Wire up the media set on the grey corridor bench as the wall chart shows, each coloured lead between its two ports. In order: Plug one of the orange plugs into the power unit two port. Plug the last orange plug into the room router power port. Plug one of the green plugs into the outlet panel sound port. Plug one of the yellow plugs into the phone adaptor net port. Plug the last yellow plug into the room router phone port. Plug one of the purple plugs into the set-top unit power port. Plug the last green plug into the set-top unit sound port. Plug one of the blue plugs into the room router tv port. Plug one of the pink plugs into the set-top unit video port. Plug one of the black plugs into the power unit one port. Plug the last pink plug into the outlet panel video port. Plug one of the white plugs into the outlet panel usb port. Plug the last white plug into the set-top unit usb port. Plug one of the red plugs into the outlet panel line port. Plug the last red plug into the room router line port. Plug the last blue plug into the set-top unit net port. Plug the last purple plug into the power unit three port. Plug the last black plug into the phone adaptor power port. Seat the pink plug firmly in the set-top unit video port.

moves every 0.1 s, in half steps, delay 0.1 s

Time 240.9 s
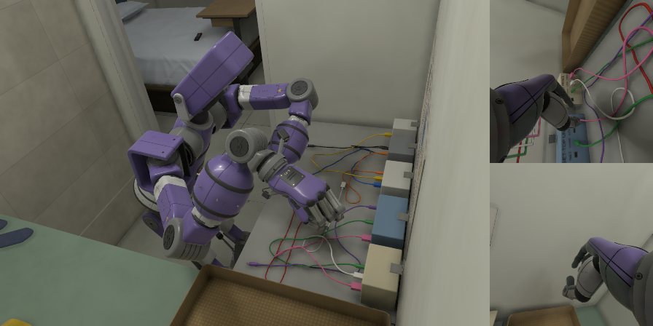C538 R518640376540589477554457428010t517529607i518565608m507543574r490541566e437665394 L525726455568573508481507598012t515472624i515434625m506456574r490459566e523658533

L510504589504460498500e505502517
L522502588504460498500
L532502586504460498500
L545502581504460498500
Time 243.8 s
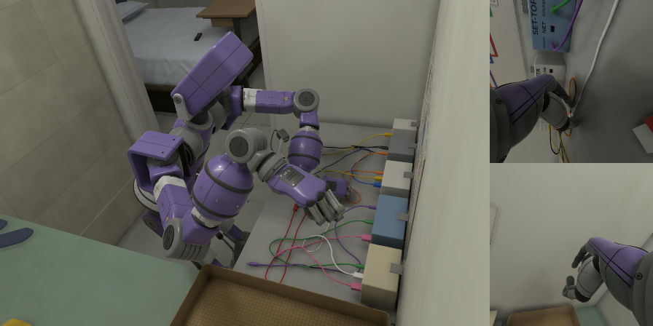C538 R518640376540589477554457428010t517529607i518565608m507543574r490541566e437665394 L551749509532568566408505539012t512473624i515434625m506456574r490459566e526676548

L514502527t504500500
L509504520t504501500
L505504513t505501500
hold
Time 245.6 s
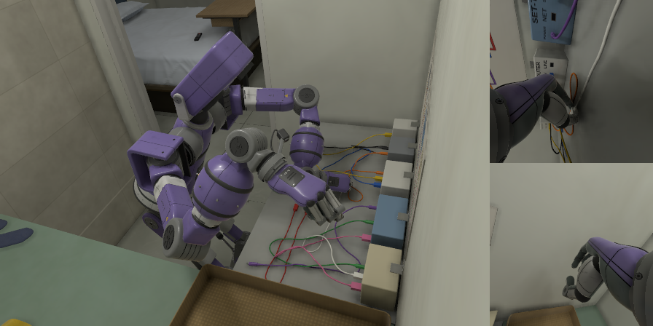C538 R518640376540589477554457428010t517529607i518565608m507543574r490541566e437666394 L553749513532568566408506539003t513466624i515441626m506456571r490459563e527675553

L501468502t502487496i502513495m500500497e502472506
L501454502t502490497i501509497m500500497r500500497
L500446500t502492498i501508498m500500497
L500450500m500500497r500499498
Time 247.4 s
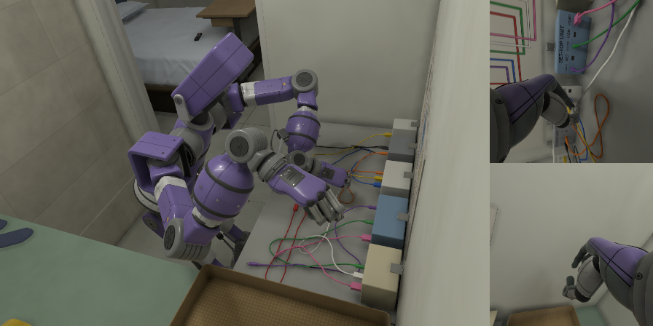C538 R518640376540589477554457428010t517529607i518565608m507543574r490541566e438666394 L552732498555568549431504572004t514467625i516441626m506456564r490457556e527661554

L493494453498538501500r499499499e497484499
L493496453500538500500t501487496i501512496
L493498453501536502500t501489497i501512496
L493498453501536502500t502488496i502513495
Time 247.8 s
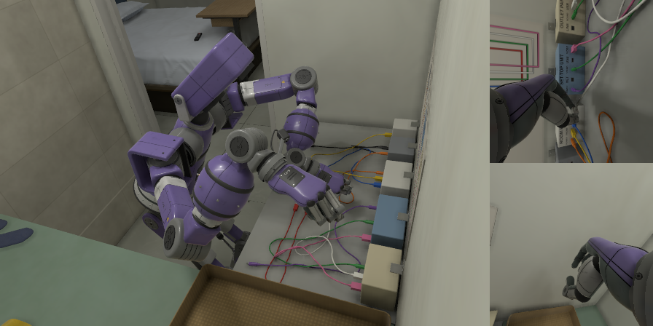C538 R518640376540589477554457428010t517529607i518565608m507543574r490541566e438666394 L550731487566568533452504588004t514467625i516441626m506455563r489456556e527658554

L494498455500536500500t502485496i502515495
L496498454500538500500t503483495i503516494
L496498454498538501500t503485495i502514495e499490507
L496498454498538501500t503483494i503516494e498490501
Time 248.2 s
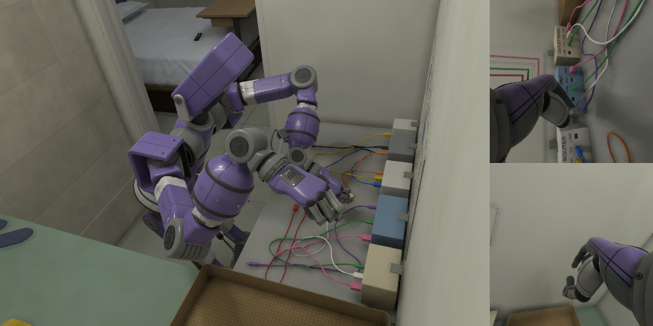C538 R518640376540589477554457428010t517529607i518565608m507543574r490541566e437665394 L550730477572568515477503597004t514466625i516441626m506455563r489456556e527657555

L496500454500536500500t503482494i502518493
L496506454501538502500t503480493i502520492
L499498452500538500500t503478492i503522491
L500504454500536500500t504478492
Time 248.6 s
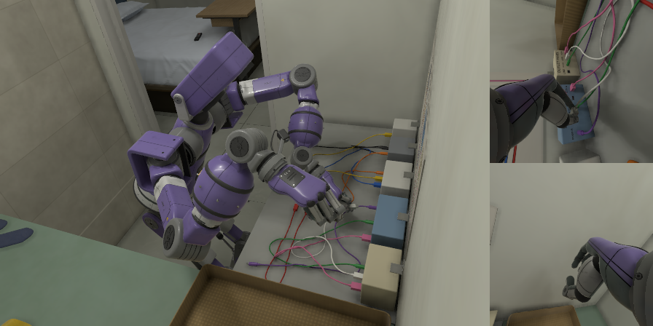C538 R518640376540589477554457428010t517529607i518565608m507543574r490541566e437666394 L549730466573568495503503600003t514466625i516441626m506455563r489456556e526656554

L502508454500538500500
L507512456501536502500
L514520461500534500500
L520528470498528501500
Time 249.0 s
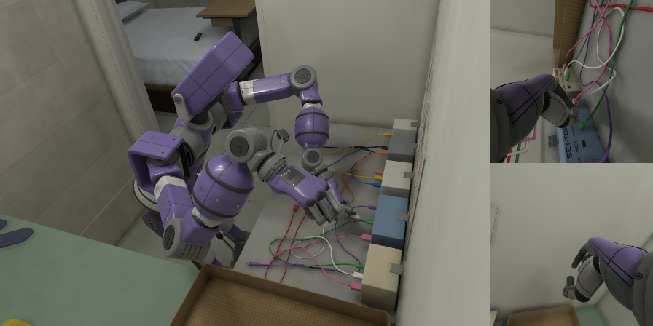C538 R518640376540589477554457428010t517529607i518565608m507543574r490541566e437666394 L550732456570568477529502596003t514466625i516441626m506455563r489456556e527658552

L522530480498516501500
L521528489
L513516495t504481494i503519493
L506504498500500500500t503487496i502513496
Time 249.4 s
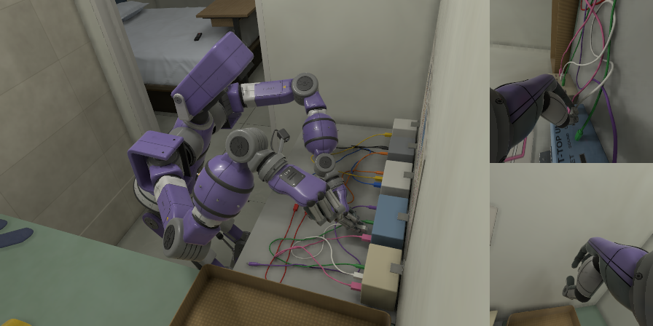C538 R518640376540589477554457428010t517529607i518565608m507543574r490541566e437666394 L554738452567568470538503592003t514466625i516441626m506455563r489456556e527664550

L500500500t503489497i502511497
hold
Li501512496
hold
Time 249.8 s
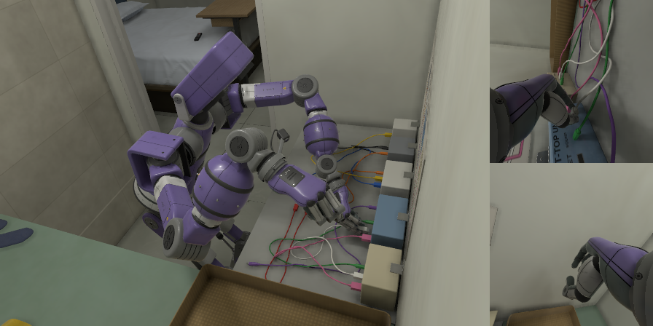C538 R518640376540589477554457428010t517529607i518565608m507543574r490541566e437666394 L554738452567568470539503592004t514467625i517441627m506455563r489456556e527664550

hold
hold
hold
hold
hold
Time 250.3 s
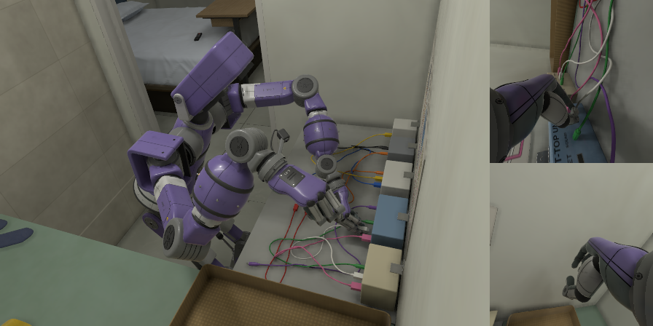C538 R518640376540589477554457428010t517529607i518565608m507543574r490541566e437666394 L554738452567568470539503592004t515467625i516441626m506455563r489456556e527664550

L506498498499502503500
L512496497500504504500
L514498496
L509500496
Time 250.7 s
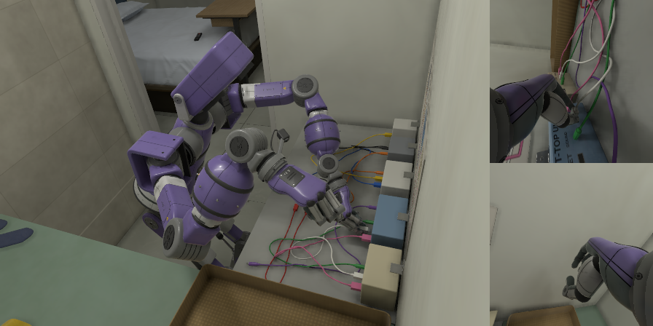C538 R518640376540589477554457428010t517529607i518565608m507543574r490541566e437666394 L555738452565569469540504592004t515467625i516441626m506455563r489456556e527664550

L507502497
L506500499
L506500499t501488496i502511496
Lt500486496i502513496
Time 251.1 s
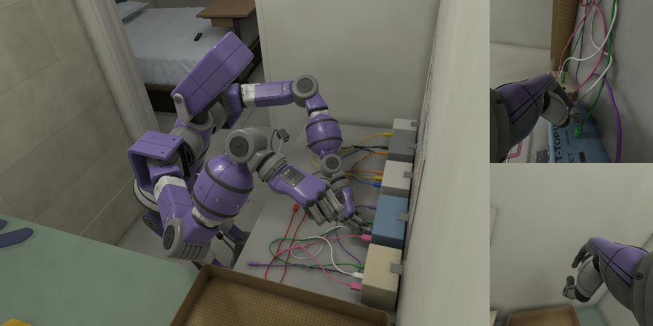C538 R518640376540589477554457428010t517529607i518565608m507543574r490541566e437666394 L557738451565570469540504591004t515467625i516441626m506455563r489456556e527664549

Lt501484495i503515495
L502500499t501482494i503517493
Lt501480493i503519492
Lt502478492i503521491
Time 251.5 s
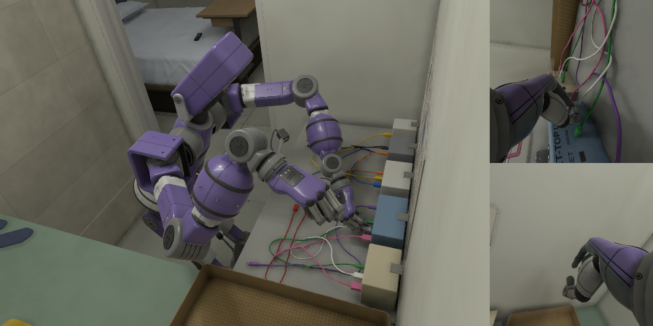C538 R518640376540589477554457428010t517529607i518565608m507543574r490541566e437666394 L557738451565570469540504592004t515467625i516441626m506455563r489456556e527664549

hold
L504500500
L506502499
hold
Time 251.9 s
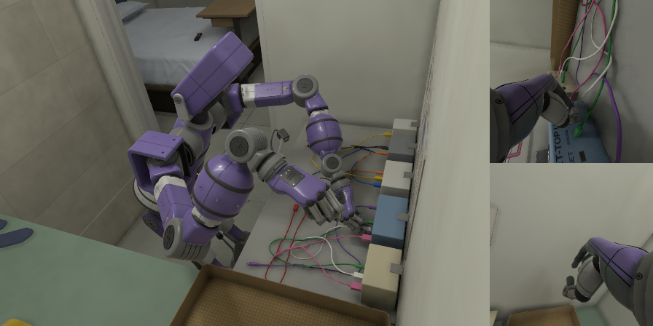C538 R518640376540589477554457428010t517529607i518565608m507543574r490541566e437666394 L557738451565570469540504591003t514466625i516442626m506455563r489456556e527664549

hold
hold
L506500498t504468486i506530485r500501501
L508502499t505461480i508537479
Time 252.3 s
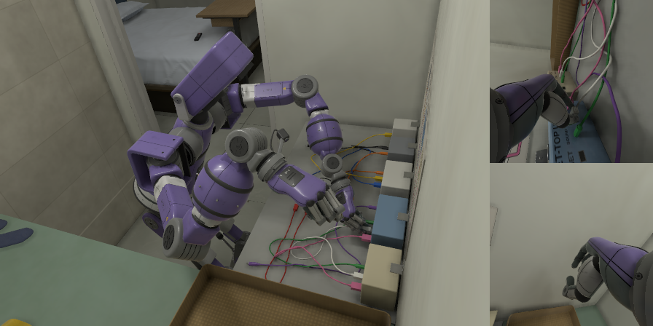C538 R518640376540589477554457428010t517529607i518565608m507543574r490541566e437666394 L557738451565570469540504591003t514466625i516442626m506455563r489456556e527664549

L510502498i508537478
L514502498t505461480
L516500497i508538478r500499499
L519500498
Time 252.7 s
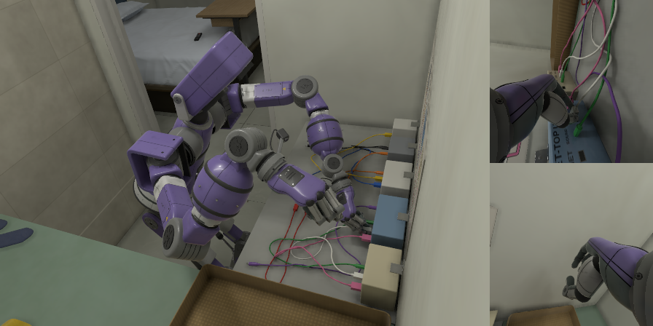C538 R518640376540589477554457428010t517529607i518565608m507543574r490541566e437666394 L558738451564570469540504591002t514465624i516442626m506455563r489457556e527664549

L521500498
L523500497
hold
hold
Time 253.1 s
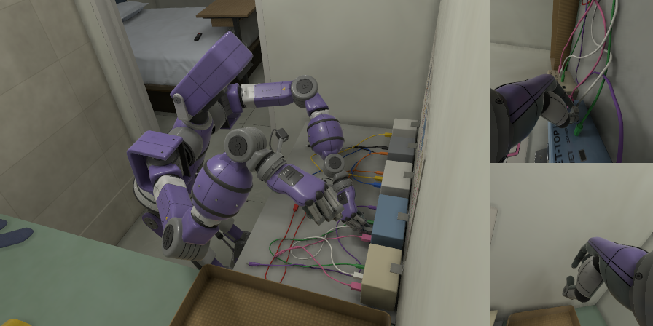C538 R517640376540589477554457428010t517529607i518565608m507543574r490541566e437666394 L559738451564570468541504591002t515465624i516441626m506455563r489456555e527664548

L515504500
hold
hold
L506502498
L497502499
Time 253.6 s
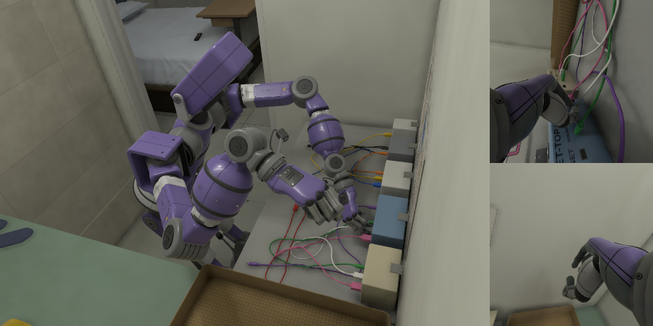C538 R518640376540589477554457428010t517529607i518565608m507543574r490541566e437666394 L559738450564570468541504591002t514465624i516441626m506455563r489456555e527664548

L493502499
L494502501
L496502500
L499502498t504470487i506530485
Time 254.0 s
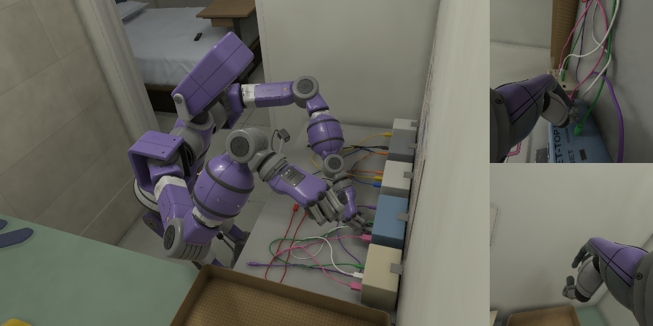C538 R518640376540589477554457428010t517529607i518565608m507543574r490541566e437666394 L559738451565569469540504592002t513465624i516441626m506455563r489456555e527664549

Lt502489497i502511497
Lt500501500i500499500
Lt500501500i500499500
Lt500501500i500498500
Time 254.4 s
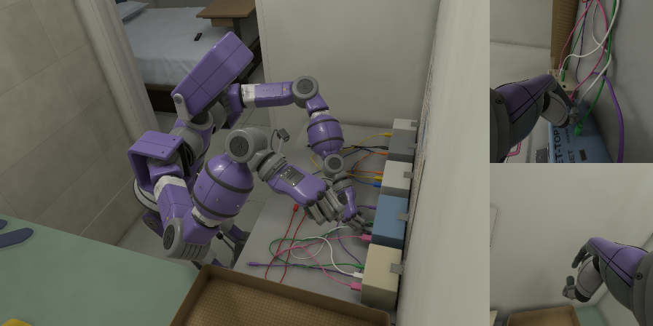C538 R518640376540589477554457428010t517529607i518565608m507543574r490541566e437666394 L558738450565569469540504592006t513468625i516440626m506455563r489456555e527664548

Lt501501500i500497500
Lt501504499i499494499m500500502r500501502
Lt502503499i499494499m500499504r500502505
Li499494500m500501505r501503506
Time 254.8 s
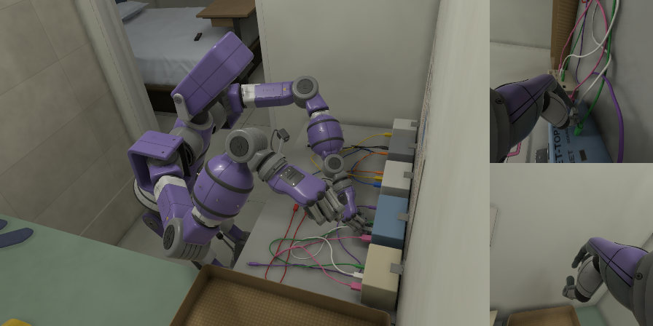C538 R518640376540589477554457428010t517529607i518565608m507543574r490541566e437666394 L558738451565569469540504592009t514471624i516439624m507454564r489457557e527664549

L499500498t501500500i499493500m500502507r501502507
Li499493501m500501505
Lr500500504
Li499493502m500500502
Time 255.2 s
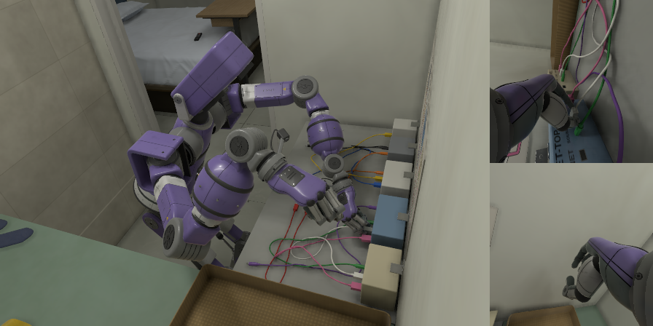C538 R518640376540589477554457428010t517529607i518565608m507543574r490541566e437666394 L558738451565569469540504592009t515471624i515437624m507456571r490459564e527664549

Lm500500502
hold
L499498498m499500502
L492478501
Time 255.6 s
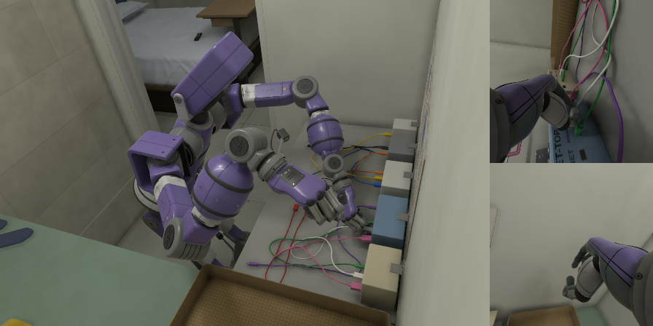C538 R518640376540589477554457428010t517529607i518565608m507543574r490541566e437666394 L558738451565569469540504592010t515471624i515436625m507456573r490459566e527664549

L481456506500498500500
L468446511500488500500i499497501m500500501e494438507
L457454516501476502500i500503500e494440501
Re497496499 L450468519501468502500i500504499e491456495
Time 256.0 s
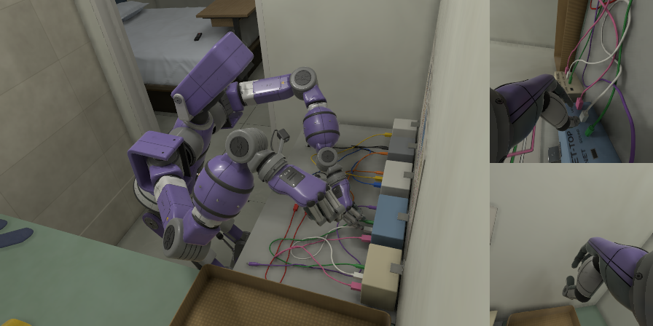C538 R518640376540589477554457428010t517529607i518565608m507543574r490541566e437665394 L552729453567570474532504594012t515471624i515431626m506456574r490459566e526654550

L447484525501464502500t500503500i500501499e494476492
L446494527501462502500e496488484
L446492527500462500500i500498500e495486478
L445500530500462500500
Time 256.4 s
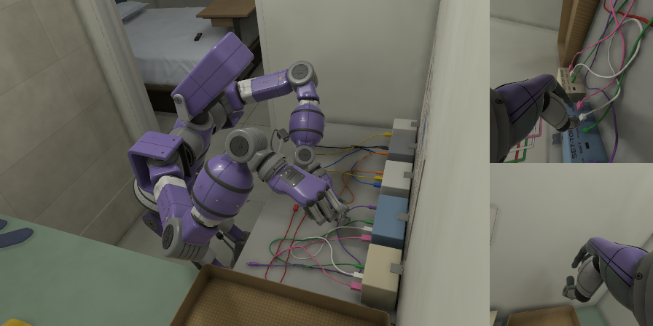C538 R518640376540589477554457428010t517529607i518565608m507543574r490541566e437665394 L542726459570571492507504600014t515474624i515433625m506456575r490459566e525650548

L446500527500462500500
L446502527501460502500
L448500526501462502500
L449502528500462500500
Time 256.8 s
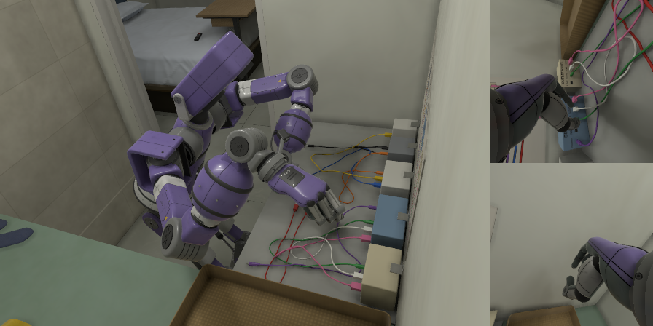C538 R518640376540589477554457428010t517529607i518565608m507543574r490541566e437665394 L530726466569571511480505598015t515474624i515433625m506456575r490459566e524652540

L449502528500462500500
L452502529500462500500
L452504531501462502500
L453504533501462502500
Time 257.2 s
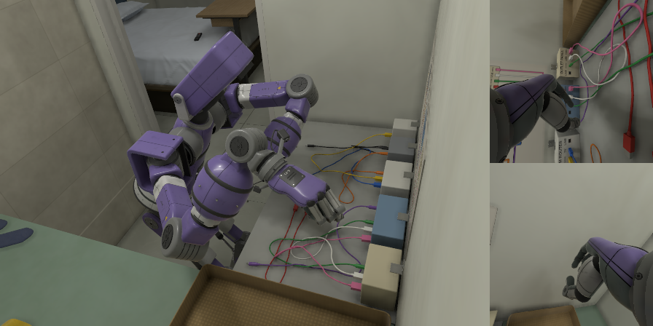C538 R518640376540589477554457428010t517529607i518565608m507543574r490541566e437665394 L520727473563572529454505589015t515474624i515433625m506456575r490459566e522657531

L460504534500462500500
L486512534500462500500e495524478
L513522529498462501500
L514538522498462501500
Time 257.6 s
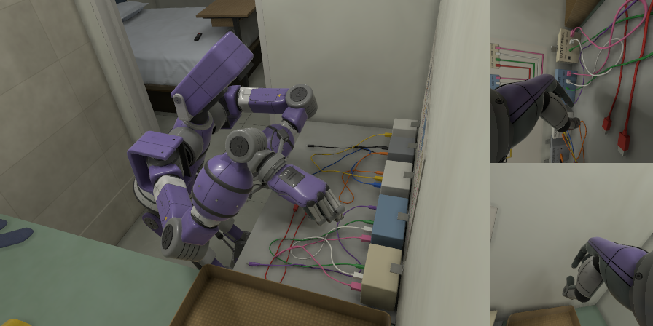C538 R518640376540589477554457428010t517529607i518565608m507543574r490541566e437665394 L516729480553572544432505573015t515474624i515433625m506456575r490459566e521662527

L503550516500462500500
L490558513500462500500e483550466
L489552509500466500500e482540468
L492534508500478500500e491524484
